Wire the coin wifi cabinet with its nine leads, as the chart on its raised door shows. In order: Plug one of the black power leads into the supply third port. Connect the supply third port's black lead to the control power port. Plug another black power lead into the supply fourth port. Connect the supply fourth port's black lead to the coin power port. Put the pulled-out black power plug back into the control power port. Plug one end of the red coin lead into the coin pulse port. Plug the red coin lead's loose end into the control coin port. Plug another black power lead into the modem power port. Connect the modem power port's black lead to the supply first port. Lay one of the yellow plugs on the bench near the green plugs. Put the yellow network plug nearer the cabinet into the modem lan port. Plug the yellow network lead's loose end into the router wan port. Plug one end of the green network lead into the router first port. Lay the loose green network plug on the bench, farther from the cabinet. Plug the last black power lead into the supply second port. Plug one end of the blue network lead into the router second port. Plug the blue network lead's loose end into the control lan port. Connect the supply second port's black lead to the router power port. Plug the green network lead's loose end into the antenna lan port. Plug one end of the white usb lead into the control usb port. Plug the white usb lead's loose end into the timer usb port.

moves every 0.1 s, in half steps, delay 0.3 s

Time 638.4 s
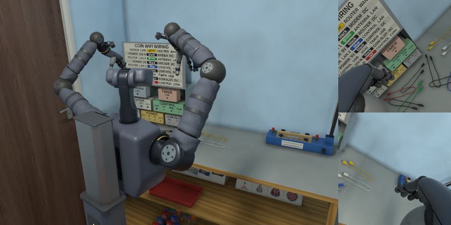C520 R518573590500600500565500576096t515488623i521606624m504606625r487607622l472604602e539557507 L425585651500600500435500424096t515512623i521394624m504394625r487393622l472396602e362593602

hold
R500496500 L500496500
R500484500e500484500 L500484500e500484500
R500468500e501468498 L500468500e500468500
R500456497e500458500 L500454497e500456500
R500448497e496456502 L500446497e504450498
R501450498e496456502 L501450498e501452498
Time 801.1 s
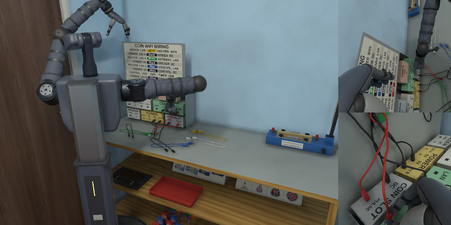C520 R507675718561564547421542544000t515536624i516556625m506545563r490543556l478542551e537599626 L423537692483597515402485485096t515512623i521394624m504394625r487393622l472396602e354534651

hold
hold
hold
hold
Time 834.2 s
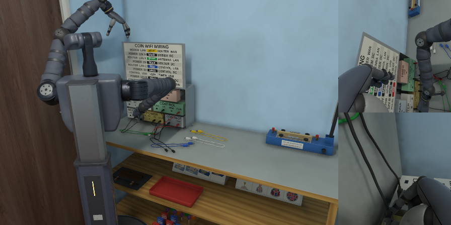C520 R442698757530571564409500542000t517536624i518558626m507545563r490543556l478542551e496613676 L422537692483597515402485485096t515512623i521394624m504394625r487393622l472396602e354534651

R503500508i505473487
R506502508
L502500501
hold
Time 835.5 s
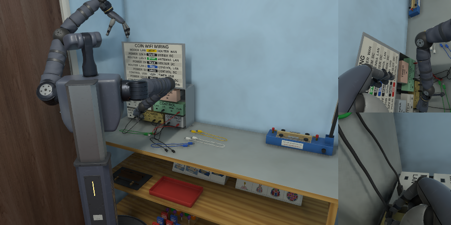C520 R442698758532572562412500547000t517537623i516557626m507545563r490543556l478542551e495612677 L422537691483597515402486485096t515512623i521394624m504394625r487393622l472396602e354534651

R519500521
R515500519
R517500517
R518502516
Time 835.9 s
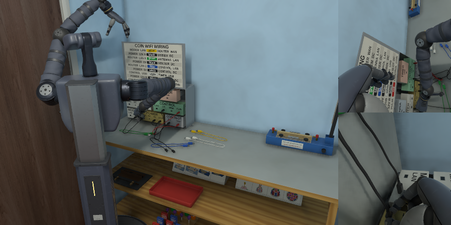C520 R443698759532572561412500547000t517538623i516557626m507545563r490543556l478542551e495612677 L422537692483597515402486485096t515512623i521394624m504394625r487393622l472396602e354534651

R521502516
hold
R522500514
R513500509
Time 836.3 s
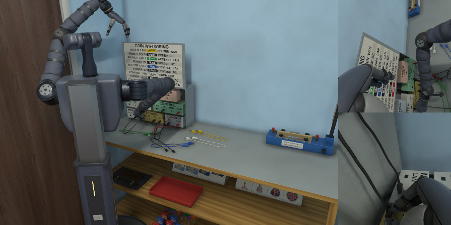C520 R443698759532572561412500547000t517538623i516557626m507545563r490543556l478542551e495612677 L422537691483597515402486485096t515512623i521394624m504394625r487393622l472396602e354534651

R503500503e493494505
R502498501
hold
hold
hold
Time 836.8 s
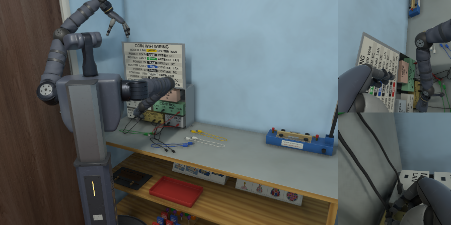C520 R443698758533571561412500548000t516537623i516557626m507545563r490543556l478542551e494611677 L422537692483597515402485485096t515512623i521394624m504394625r487393622l472396602e354534652

Rt501517494i503482493
Rt500501500i500499500
Rt500499500i500501500
Rt500498500i500502500
Rt500497499i500503499
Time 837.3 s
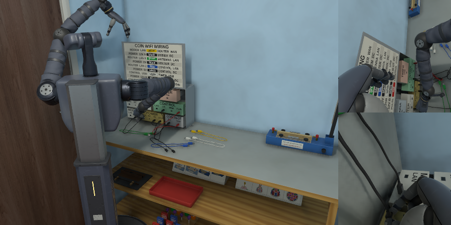C520 R443698758534571561412500548000t516536624i516558626m507545563r490543556l478542551e494611677 L422537692483597515402485485096t515512623i521394624m504394625r487393622l472396602e354534652

Rt499492500i499507499m500500502r500499502l500499501
Rt499492500i499509499m500498506r501496503l501498505
Ri499506500m500499504r500499505l500499504
Ri500502500m500499507r500499504l501498504
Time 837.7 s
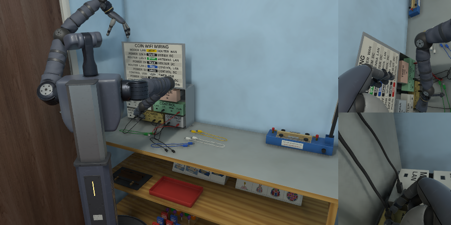C520 R443698759534571561413500549007t516532623i516563625m507545563r490543556l478541551e494611677 L422537692483597515402485485096t515512623i521394624m504394625r487393622l472396602e354534652

Rt500499501r500501505l501499504
R498498496t500499501i500499500m500500505l501499504
R495492490r500501503l500501503
R488476477500504503500m500500502r500500502l500500501
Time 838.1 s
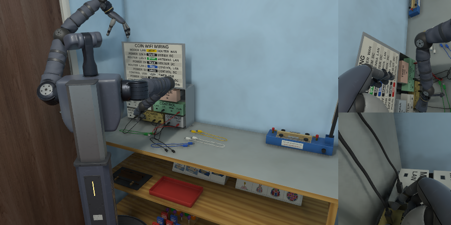C520 R443698759534571561413500549015t515526624i515569625m507543571r490541562l479539556e494611677 L422537692483597515402485485096t515512623i521394624m504394625r487393622l472396602e354534652

R482456460498512509500l500500501
R485438447497520516500r500499501
R497428442496526520500r500499501
R517424444496530523500e548458473
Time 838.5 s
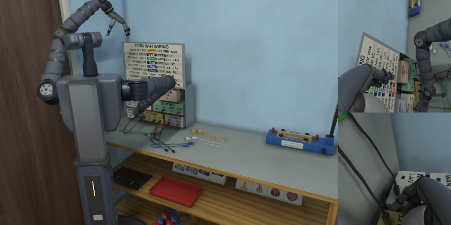C520 R441693754534572560415497552015t515526625i515568625m507543573r490541565l479539559e497608677 L422537692483597515402485485096t515512623i521394624m504394625r487393622l472396602e354534652

R535424448495532524500e556460464
R550430451495532524500e560468452
R562438453495530524500
R572448454495530524500
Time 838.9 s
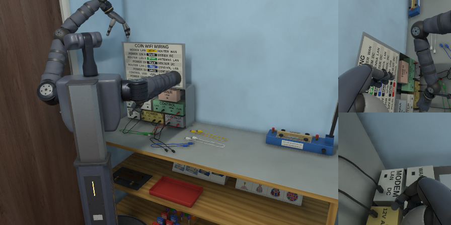C520 R443677741533580551428486568015t515526625i515568625m507543574r490540566l479539560e507600670 L422537692483597515402485485096t515512623i521394624m504394625r487393622l472396602e354534651

R579460455495532524500
R583472453495532524500
R585482452495530524500e558500412
R587490451496530523500e554500407
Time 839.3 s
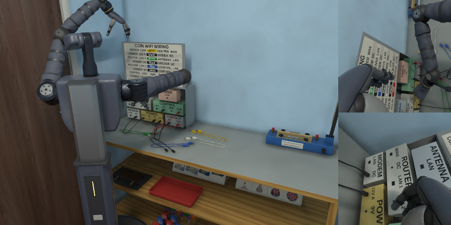C520 R458666731528587541449477583015t515526625i515568625m507543574r490540566l479539560e522597656 L422537692483597515402485485096t515512623i521394624m504394625r487393622l472396602e354534652

R589494453496530523500
R589498453493532523500
R589500453495532524500
R590500454495530524500
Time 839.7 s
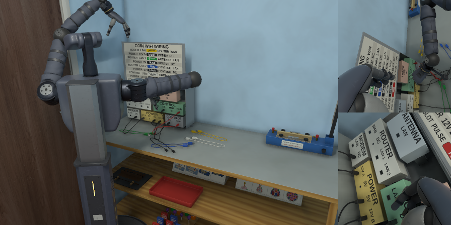C520 R476664720520592533474473593015t515526625i515568625m507543574r490540566l479539560e534598636 L423537692483597515402485485096t515512623i521394624m504394625r487393622l472396602e354533652

R590500454495530524500
R591502457495530524500
R592508461496530523500
R596516469496530523500e498514426
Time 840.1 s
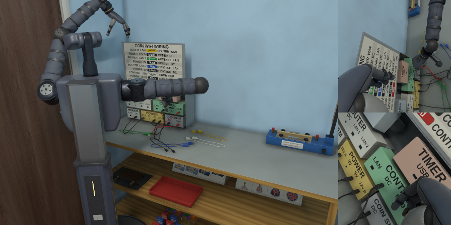C520 R495664710509596526501474597015t515526625i515568625m507543574r490540566l479539560e540600613 L423537692483597515402485485096t515512623i521394624m504394625r487393622l472396602e354533652

R598524479495530524500e496514446
R594532492495530524500
R591540502495532524500
R589548511496532523500
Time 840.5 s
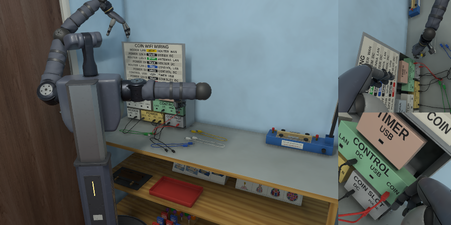C520 R515667703496598522526480594015t515526625i515568625m507543574r490540566l479539560e540603597 L422537692483597515402486485096t515512623i521394624m504394625r487393622l472396602e354534651

R585554515496530523500
R573560516496528523500
R560566513496528520500
R539556510497524516500
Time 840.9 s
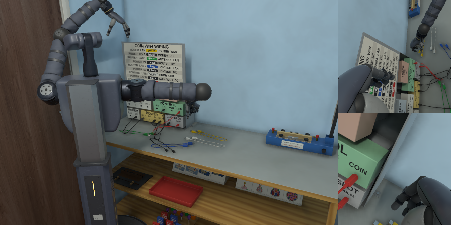C520 R536679705481596521552492585015t515526625i515568625m507543574r490540566l479539560e540602600 L422537692483597515402485485096t515512623i521394624m504394625r487393622l472396602e354534651

R515538505498514511500
R502520501499508504500
R498506499
hold
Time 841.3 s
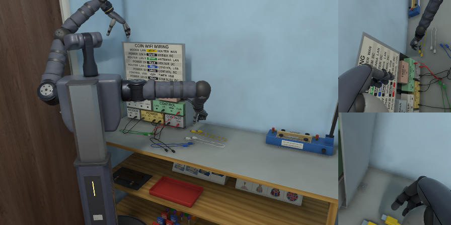C520 R542689707474594521563500577015t515526625i515568625m507543574r490540566l479539560e540602609 L423537692483597515402485485096t515512623i521394624m504394625r487393622l472396602e354534651

hold
R500500500
R499504502
R496510502
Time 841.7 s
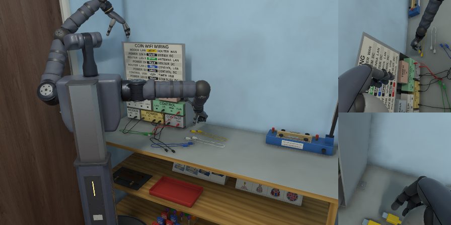C520 R542690707474594522565500576015t515526625i515568625m507543574r490540566l479539560e540602609 L422537692483597515402485485096t515512623i521394624m504394625r487393622l472396602e354534651

R493524502500498500500
R489544504
R485554505
R488552505500498500500
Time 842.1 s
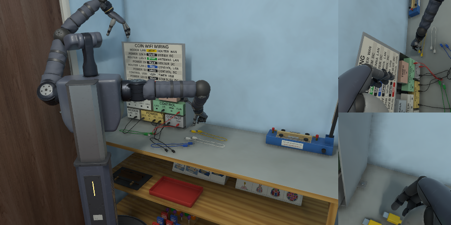C520 R541692707474594522564500576015t515526625i515568625m507543574r490540566l479539560e540602611 L422537692483597515402485485096t515512623i521394624m504394625r487393622l472396602e354534651

R492542503
R496530502502498501500
R497518500
R497510500
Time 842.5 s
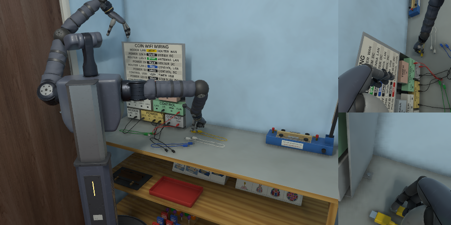C520 R539703708474594521563500577015t515526625i515568625m507543574r490540566l479539560e539604620 L423537692483597515402485485096t515512623i521394624m504394625r487393622l472396602e354534651

hold
hold
hold
R500502500t500504500i500496500
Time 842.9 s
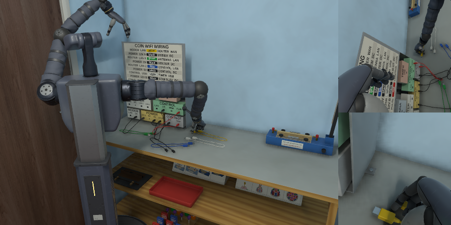C520 R538706708473594522563500578015t515526624i515568625m507543574r490540566l479539560e538606621 L422537692483597515402485485096t515512623i521394624m504394625r487393622l472396602e354534651

R500504500t500505500
Rt500505500i500495500
Rt500506500i500495500
Rt500506499i501495500
Rt500507499i501495500
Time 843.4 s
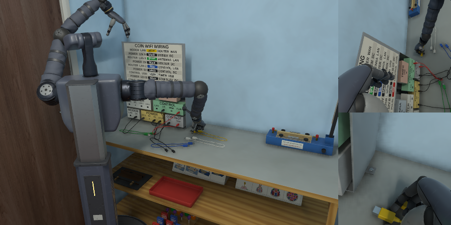C520 R538706708473594522563500578011t515528625i515564625m507543574r490540566l479539560e538606621 L422537691483597515402486485096t515512623i521394624m504394625r487393622l472396602e354534651

Rt500508499i501495500
R503502503t499502500i500498500
R503494503t500512496i501490496m500500499r500500499l500500499
R502480501498498499500t501522492i503480492m500500497r500500497l501500497
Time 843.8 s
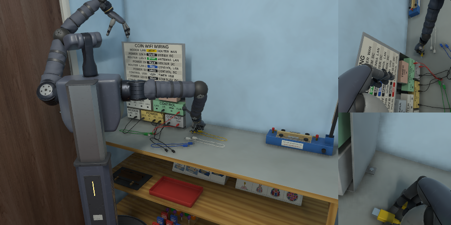C520 R538706708473594522563500578006t516531625i516560626m507543574r490540566l479539560e538606621 L422537692483597515402486485096t515512623i521394624m504394625r487393622l472396602e354534651

R497452497500496500500t502525490i504477490
R487426491501494498500t502516495i503485494m500500497r500500497l501501497
R467412477501490498500t502511497i502488496m500500497r500500497l501500497
R451410465500484500500t502512496i500487495m500500497r500500497l500500498
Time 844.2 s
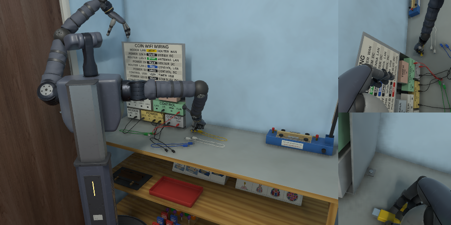C520 R538701708473594521562501579003t515533624i516558625m507544571r490540564l479539557e539604618 L423537692483597515402485485096t515512623i521394624m504394625r487393622l472396602e354534651

R437418456499482502500t503516495i502484494m500500497r500500497l500500498e504490419
R427428455499482502500t503519493i503481492m500500497r500500497l500500498
R415442458500484500500t504522492i504479491m500500497l500501498
R404456461500484500500t504524490i504477489m500500497r500501498l500501498
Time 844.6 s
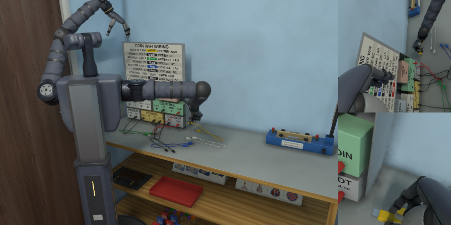C520 R529683701471594519554500584003t515533624i516558625m507544568r491540560l479539554e540602601 L423537692483597515402485485096t515512623i521394624m504394625r487393622l472396602e354534651

R395472465499482502500t504526489i500474487
R390486471499482502500t508525489i497474486m500501498l500501499
R388498477500484503500i505475488r499501499
R388504479500484500500l500501499
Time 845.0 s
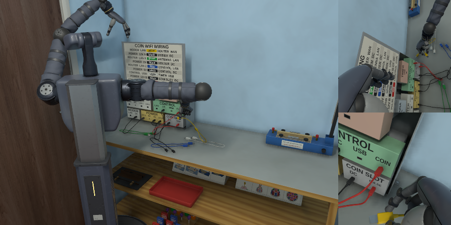C520 R509673693470594515543500590002t512534624i516558625m507544564r491541557l479540552e539600592 L422537692483597515402485485096t515512623i521394624m504394625r487393622l472396602e354533652

R388504479500482500500
R387506481499482502500t501523491i504478490r500501499
R387512484499484502500t499515495i502486494m500501499
R389518488499484502500t499512497i502488496r500501499
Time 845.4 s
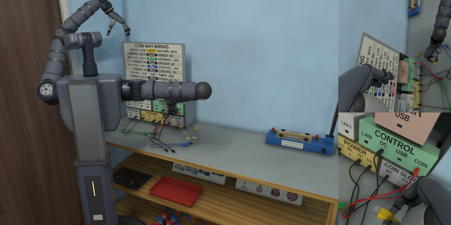C520 R485673688468594511532500595003t519534624i516558625m507545563r490541557l478541551e540601599 L423537692483597515402485485096t515512623i521394624m504394625r487393622l472396602e354533652

R392526493500484500500t499511497i501488496r500501499
R392536499500484500500e470518635
R394544503500482500500e456522639
R400550508500482500500e444532629
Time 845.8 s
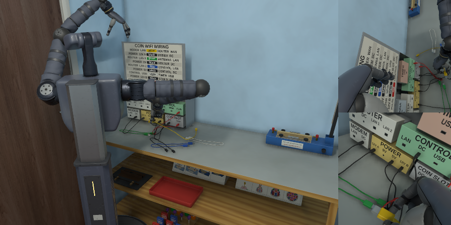C520 R461676685467594507521500598004t517533624i516559625m507546562r490542556l478542551e539603620 L423537692483597515402485485096t515512623i521394624m504394625r487393622l472396602e354533652

R404560510500484500500e434544615
R410564512502484501500t501513496i502487495
R426566509502486501500t501516495i503484494
R444566507500488500500t501519493i503481492
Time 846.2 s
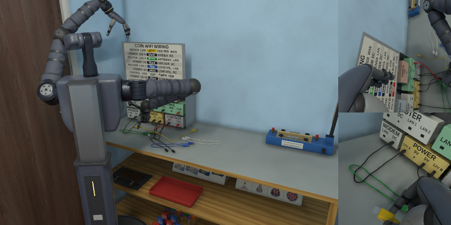C520 R440687686466594502508500600004t517533624i516559625m507546562r490543555l478541551e527610648 L422537692483597515402485485096t515512623i521394624m504394625r487393622l472396602e354534651

R469558505500492500500t502522492i504479491e466536526
R489546501t502524490i505477489e482524511
R500530500500498500500t502526489i505474488
R501516498t501519493i503481492
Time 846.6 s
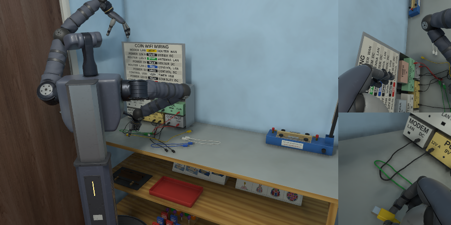C520 R427701688466594499499500600004t517533624i516558625m507546562r490543555l478541551e516620659 L422537692483597515402485485096t515512623i521394624m504394625r487393622l472396602e354534651

R500506500t500511497i502488496
hold
R500500500
Rt501512496i502488496
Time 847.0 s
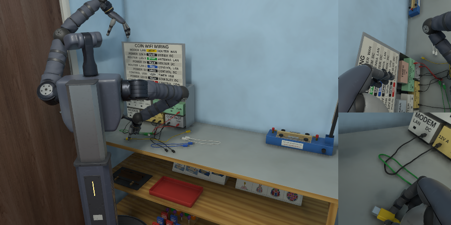C520 R427706688466594499498501600004t516533624i517559625m507546562r490543555l478541551e515622659 L423537692483597515402485485096t515512623i521394624m504394625r487393622l472396602e354534652

Rt501509497i502491497
Rt500503499i500497499
Rt500499500i500501500
Rt500498500i499502500
